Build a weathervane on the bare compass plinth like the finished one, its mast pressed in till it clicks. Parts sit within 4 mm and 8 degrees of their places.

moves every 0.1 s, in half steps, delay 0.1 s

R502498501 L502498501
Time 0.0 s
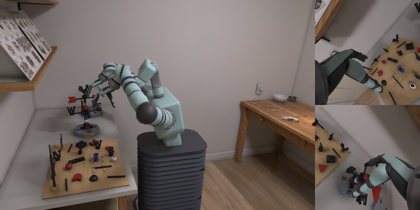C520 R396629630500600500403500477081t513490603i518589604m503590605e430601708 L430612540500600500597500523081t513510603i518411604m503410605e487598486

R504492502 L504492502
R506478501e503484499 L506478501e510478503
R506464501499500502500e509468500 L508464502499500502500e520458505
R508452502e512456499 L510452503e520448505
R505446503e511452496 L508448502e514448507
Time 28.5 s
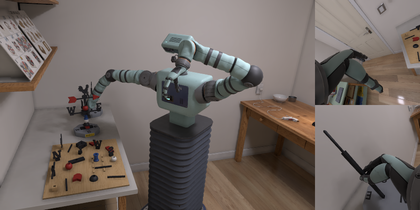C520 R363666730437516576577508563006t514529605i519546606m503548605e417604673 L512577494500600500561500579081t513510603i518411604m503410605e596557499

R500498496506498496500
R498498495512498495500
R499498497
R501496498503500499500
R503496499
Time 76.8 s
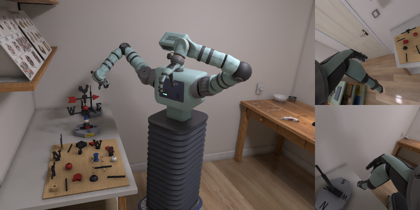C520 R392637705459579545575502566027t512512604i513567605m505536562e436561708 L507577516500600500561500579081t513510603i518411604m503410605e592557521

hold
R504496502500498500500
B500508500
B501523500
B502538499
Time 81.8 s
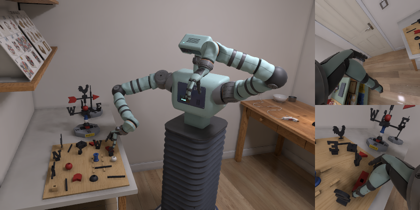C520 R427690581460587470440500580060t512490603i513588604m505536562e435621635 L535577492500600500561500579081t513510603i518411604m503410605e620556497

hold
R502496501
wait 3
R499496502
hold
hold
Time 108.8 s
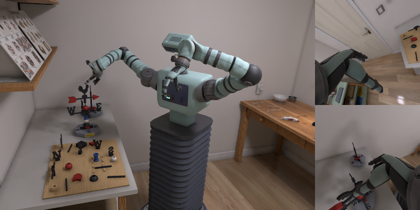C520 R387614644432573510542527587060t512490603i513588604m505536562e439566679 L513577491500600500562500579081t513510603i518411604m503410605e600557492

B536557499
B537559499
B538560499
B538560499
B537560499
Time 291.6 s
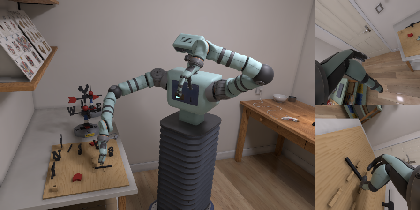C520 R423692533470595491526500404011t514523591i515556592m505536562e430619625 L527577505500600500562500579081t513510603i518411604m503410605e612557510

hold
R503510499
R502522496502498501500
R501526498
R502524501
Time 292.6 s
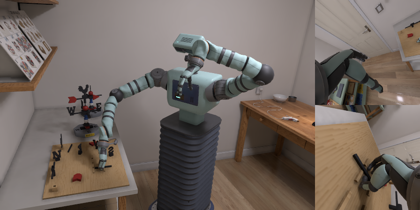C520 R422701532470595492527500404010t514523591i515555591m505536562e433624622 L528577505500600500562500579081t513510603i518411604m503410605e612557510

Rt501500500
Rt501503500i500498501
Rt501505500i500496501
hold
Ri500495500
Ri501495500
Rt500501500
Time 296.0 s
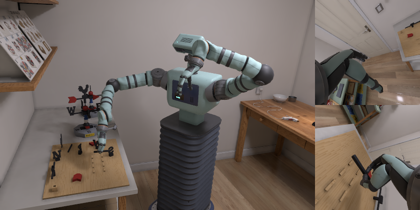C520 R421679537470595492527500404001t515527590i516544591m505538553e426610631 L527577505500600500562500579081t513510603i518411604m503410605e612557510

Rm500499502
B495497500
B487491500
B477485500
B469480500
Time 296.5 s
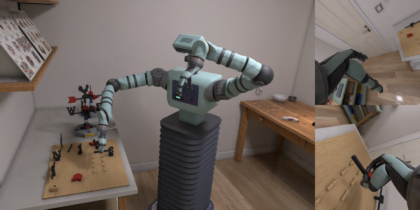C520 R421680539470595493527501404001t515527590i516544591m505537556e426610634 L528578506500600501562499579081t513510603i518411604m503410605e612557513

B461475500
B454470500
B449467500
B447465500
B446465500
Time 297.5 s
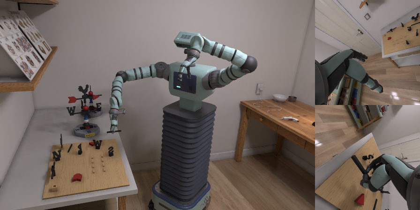C520 R427679601470595492527500404001t515527590i516544591m505537556e432610694 L534577570500600500562500579081t513510603i518411604m503410605e618557574

B470481500
B479486500
B489492500
hold
hold
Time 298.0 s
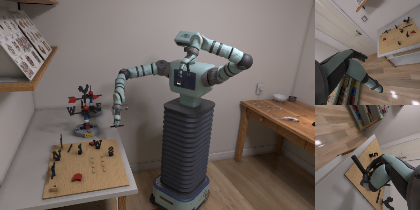C520 R429679619470595491527500404001t515527590i516544591m505537556e434610711 L535577588500600500562500579081t513510603i518411604m503410605e619557591

hold
hold
hold
hold
R503496504
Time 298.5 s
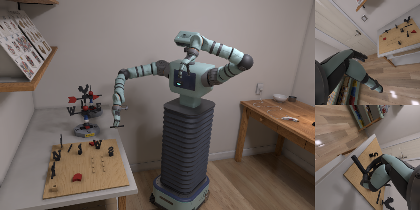C520 R429679618470595492527501404001t515527590i516544591m505537556e433610711 L535577586500600500562500579081t513510603i518411604m503410605e620557591

hold
hold
hold
R498480513
R494462530
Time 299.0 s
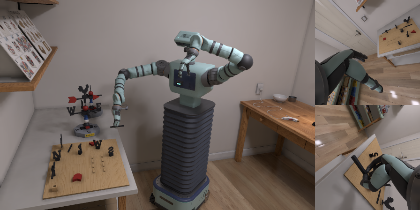C520 R429680618470595492527501404001t515527590i516544591m505537556e434610711 L535577586500600500562500579081t513510603i518411604m503410605e619557591

R486450549499502502500
R478444565501508503500
R474446579503514504500t501503500i500496498
R469452588504520506500t501504499i500496497
R467460591505524507500i501495497m500501499
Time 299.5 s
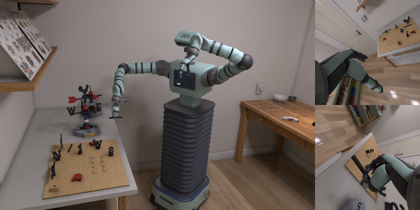C520 R423666634466594495520502402001t515527591i516544591m505537556e431598730 L535577587500600500562500579081t513510603i518411604m503410605e619557591

R466466593505526507500t501506498m500501498
R464470594504528504500i501494496
R462472593504530504500t501506497m500500498
R458470591504532504500
R455470589504534504500
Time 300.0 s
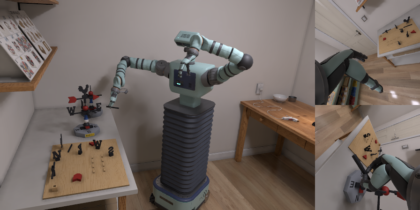C520 R413657660462592508494506400001t515527591i516544591m505538553e435588750 L535577587500600500562500579081t513510603i518411604m503410605e619557591

R451472587504534502500
R448470586502534501500
R444470584500534500500t501504499i501496498
R441470580498534499500t501503499i501497498m500500501
R440472579498534499500m500500502
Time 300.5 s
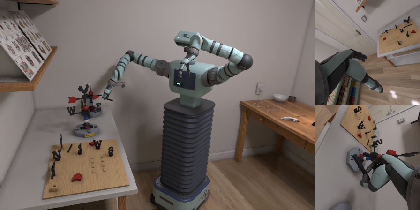C520 R398650684466592521462507408001t515527591i516544591m505538553e442579763 L535577587500600500562500579081t513510603i518411604m503410605e619557591

R437480580496534498500t500503499
R435494579495532497500
R436510578494532499500t500504499i500496498
R441532573494530499500t500505498i500495497m500500499
R447548565494526499500
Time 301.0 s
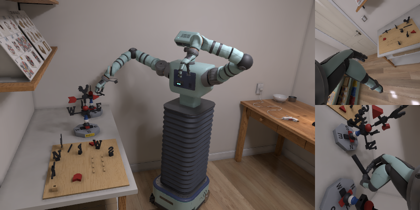C520 R382649704474593525438504422001t515527591i516544591m505538555e446577767 L535577587500600500562500579081t513510603i518411604m503410605e619557591

R459554551493522501500t501506497i501494496
R471552535495516502500m500500499
R481542524496512500500
R490532515497508501500
R498514508t500504499i501496498
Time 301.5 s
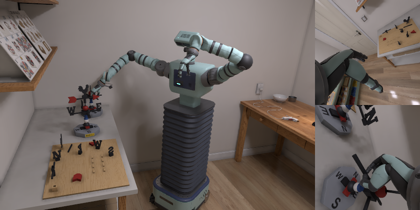C520 R371664717480595524424500436001t515527591i516544591m506538553e443583765 L535577587500600500562500579081t513510603i518411604m503410605e619557591

Rt500503499i501497498
R503496499500500500500m500500501
R503496499m500500502
hold
hold
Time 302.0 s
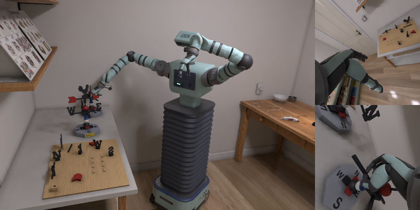C520 R371665718480595524423500436001t515527591i517544591m506538554e443583765 L535577587500600500562500579081t513510603i518411604m503410605e619557591

hold
hold
R504494500
hold
R503496499
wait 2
R499496502496500504500
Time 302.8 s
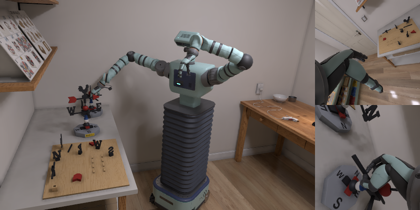C520 R371665718480595524423500436001t515527591i517544591m506538555e443583765 L535577587500600500562500579081t513510603i518411604m503410605e619557591

R496494503491498509500
R496494503491496509500
R497496505
R497496505
R500496504499500502500
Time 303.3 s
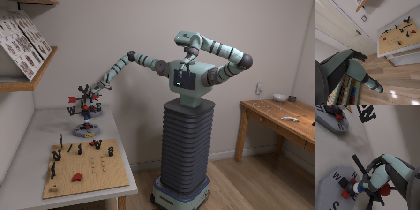C520 R369665718475595518424493435001t515527591i517544591m506538555e443583766 L535577587500600500562500579081t513510603i518411604m503410605e619557591

R499496502
hold
hold
R502498501
R503498504
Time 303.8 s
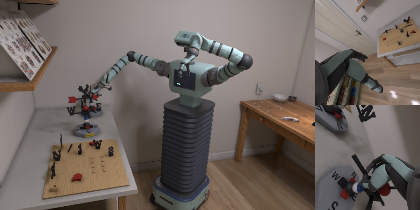C520 R368665719474595518424492435001t515527591i517544591m506538555e443583766 L535577587500600500562500579081t513510603i518411604m503410605e619557591

hold
hold
R502494501
hold
R502496501
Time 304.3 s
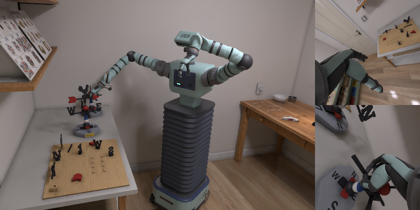C520 R368665719474595518424492435001t515527591i517544591m506538555e443583766 L535577587500600500562500579081t513510603i518411604m503410605e619557591

hold
hold
hold
hold
R499496506
R495496509500502500500
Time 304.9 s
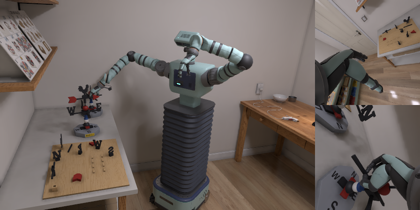C520 R368665719474595518424492435001t515527591i517544591m506538555e443583766 L535577587500600500562500579081t513510603i518411604m503410605e619557591

R495496511
R495496511
R495494509498502499500
R496494507
R499496506
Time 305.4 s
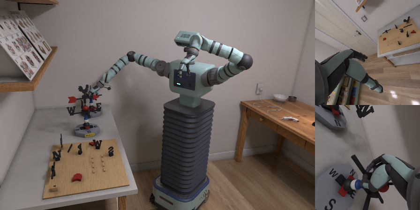C520 R366665722475595518423492436001t515527591i517544591m506538555e443583766 L535577587500600500562500579081t513510603i518411604m503410605e619557591

hold
Rt500504499m500499501
Rt500504498i500496498
Rt500504499i500497499m500500499
Rt500501500i500499500m500501499
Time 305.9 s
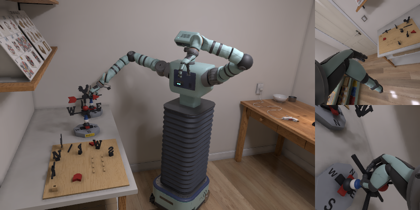C520 R366665722475595518423492436001t515527591i516544591m506537556e443583766 L535577587500600500562500579081t513510603i518411604m503410605e619557591

Rt500499500i501500500
Rt500498500i500501500
Rt500498500i500502500
Rt500497500i500503500
Rt499495500i499508500m500500502
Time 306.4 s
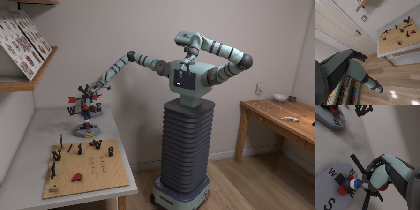C520 R366665723475595518423492436004t516525591i516545591m506538555e443583766 L535577587500600500562500579081t513510603i518411604m503410605e619557591

Ri499510500m500499504
Rt499499500m500500505
Rt500502500i499504500m500500504
R503494499t500502500m500500504
R508480497
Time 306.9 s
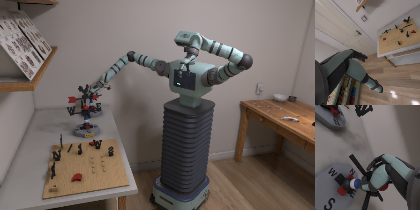C520 R366665722475595518423492436012t515521591i515555591m506537559e443583766 L535577587500600500562500579081t513510603i518411604m503410605e619557591

R513460493
R519438489
R526426484
R539430468500498500500
R555446449500494500500
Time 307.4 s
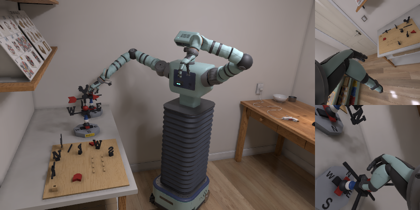C520 R369653720475595518423492436011t515523591i515555591m506537562e447577769 L535577587500600500562500579081t513510603i518411604m503410605e619557591

R565474439502486496500
R570496437504478493500
R573506436503470490500
R572506438503468490500
R570502441503468490500
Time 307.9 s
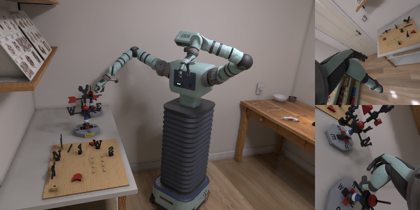C520 R388648702477596515437497423011t515523591i515555591m506537562e448575769 L535577587500600500562500579081t513510603i518411604m503410605e619557591

R569500443501468489500
R568498440499468488500
R565498439497468487500
R561504432496468487500
R558514430496470487500e472522463
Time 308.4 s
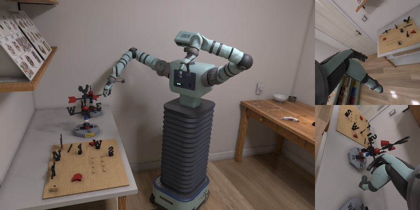C520 R406649685483598509463502407011t515523591i515555591m506537562e444578765 L535577587500600500562500579081t513510603i518411604m503410605e619557591

R549532438496474487500
R540542447496478487500
R529542465496484489500
R516532481496490494500
R508516493
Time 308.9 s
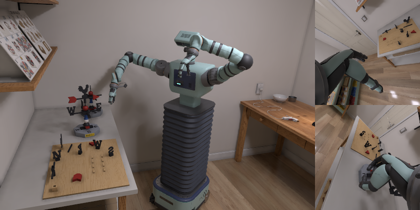C520 R416658671492600504482502402011t515523591i515555591m506537562e439584757 L535577586500600500562500579081t513510603i518411604m503410605e619557591

R504502500498498499500
hold
R502496501
hold
B505503500
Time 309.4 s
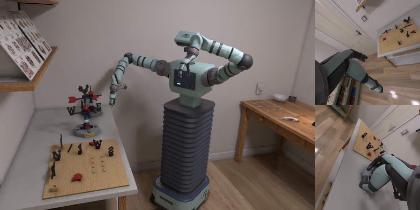C520 R417660670493600502485501401011t515523591i515555591m506537562e438586756 L535577587500600500562500579081t513510603i518411604m503410605e619557591

B513508500
B522514500
B531519500
B539523500
B546527500
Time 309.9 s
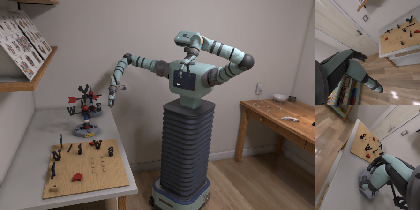C520 R416660657493600502485501401011t515523591i515555591m506537562e436586740 L534577575500600500562500579081t513510603i518411604m503410605e618557575

B551530499
B554532499
B555534500
B556534500
B555533500
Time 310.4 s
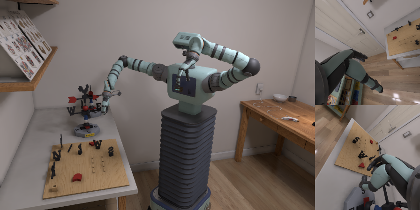C520 R411660627493600502485501401011t515523591i515555591m506537562e432586714 L529577544500600500562500579081t513510603i518411604m503410605e614557548

B551531500
B547529500
B542525500
B534520500
B526515500
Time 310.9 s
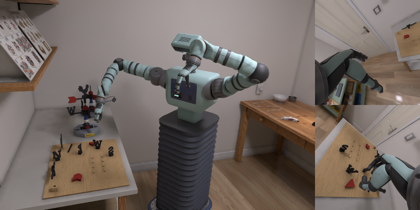C520 R407660592493600503485502401011t515523591i515555591m506537562e428585679 L525578509500600501562500579081t513510603i518411604m503410605e610557513

B517510500
B508505500
hold
hold
hold
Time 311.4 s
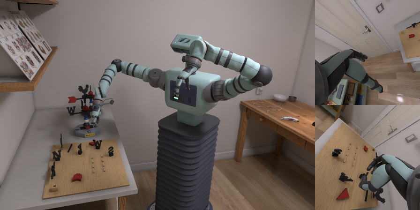C520 R406660586493600502484501401011t515523591i515555591m506537562e427585673 L524577503500600500562500579081t513510603i518411604m503410605e609557508

hold
hold
hold
hold
hold
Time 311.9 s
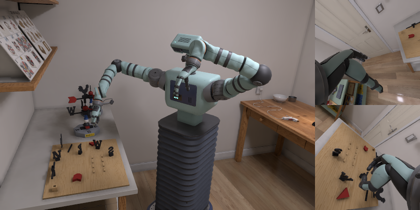C520 R406660586493600502485501401011t515523591i515555591m506537562e427586673 L524577502500600500562500579081t513510603i518411604m503410605e608557507

hold
R505510498499498497500t499499500i499502500
R506526492498494495500t499496500i499505500
R507544490498492495500
R508556493498492495500
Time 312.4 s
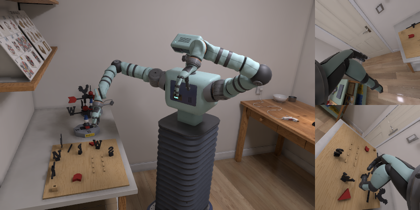C520 R407664585496600501487501401014t514521591i514558592m506537562e426589671 L524577503500600500562500579081t513510603i518411604m503410605e608557507

R506554496498492495500
R505546498498494495500
R506536501
R504526500
R502514501
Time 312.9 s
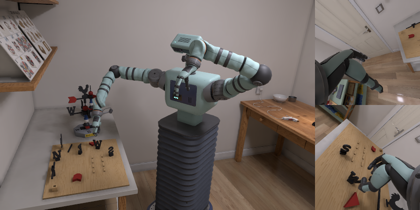C520 R408678584500600500493500400017t514519591i514560592m506537562e424596667 L524577503500600500562500579081t513510603i518411604m503410605e609557507

R502502501
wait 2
Rt500499501i500501502m500500501
Rt501495506i500507508m499500510
Rt501485512i501518513m498508527
Rt500477512i502522511m498532540
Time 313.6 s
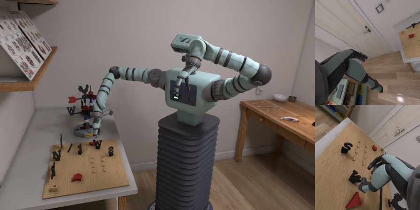C520 R408679584500600500492500400022t514516594i514564597m505536568e424597667 L524577503500600500562500579081t513510603i518411604m503410605e609557507

Rt499476507i503518505m499550533
Rt499485502i503509501m500546517
Rt499493499i503506499m501524502
Rt499497499m500510499
hold
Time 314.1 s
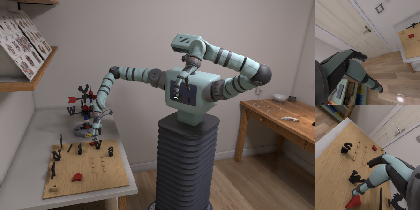C520 R408679584500600500492500400081t514491604i517587605m504586606e424597667 L524577503500600500562500579081t513510603i518411604m503410605e609557507

Ri500501500m500503500
hold
R502500501t500510501i500495501m500494500
R502508501t500515501i500489501m500488500
R503512499t500515501i500486501m500488500
R503514499t500512500i500488500m500488500
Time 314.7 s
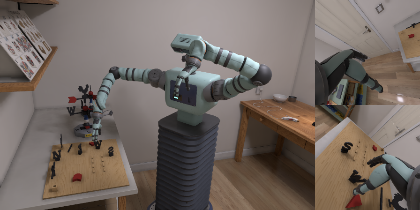C520 R408681584500600500492500400074t513497604i518584605m504584605e424598667 L524577503500600500562500579081t513510603i518411604m503410605e609557507

R504514502t500512500i500489500m500488500
R504514502t500513500i500489500m500488500
R502512501t500506500i500488500m500488500
R502512501t500504500i500495500m500495500
R503514499t500503500i500495500m500495500
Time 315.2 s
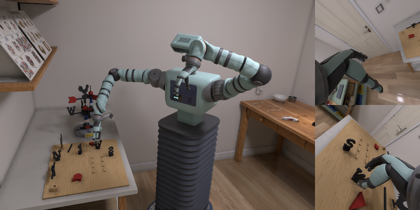C520 R408685584500600500492500400038t513515605i518565606m504565605e424600666 L524577503500600500562500579081t513510603i518411604m503410605e609557507

R503514499
R502512501t500501500m500499500
R502512501t500506499i500494499m500497499
R502514501t500501500i500498500m500499500
R502514501i500501500
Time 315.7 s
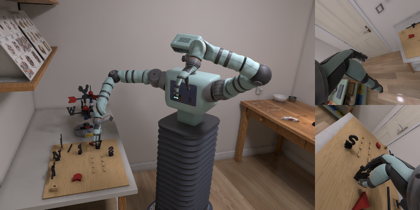C520 R408690584500600500492500400030t513518605i518560605m504561605e423603664 L524577503500600500562500579081t513510603i518411604m503410605e609557507

R502512501
R502512501i500502500
R502514501
R502514501
R502512501
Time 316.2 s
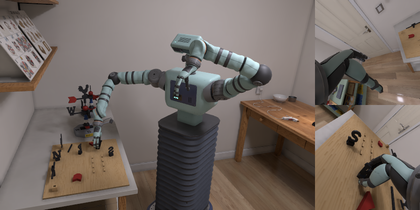C520 R408695584500600500492500400029t513518605i518560605m504560605e423607663 L524577503500600500562500579081t513510603i518411604m503410605e609557507

R502512501
R502508501
hold
hold
Rt500503500i500497500m500497500
Rt500506500i500495500m500495500
